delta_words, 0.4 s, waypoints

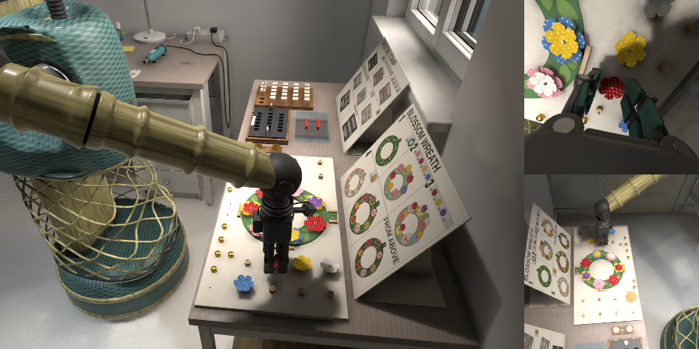R 32 646 530, 0 100 0, 3 0 -100, 46. Camera 694, 0 61 79, 100 0 0

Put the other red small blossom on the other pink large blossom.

R down 1 close 8
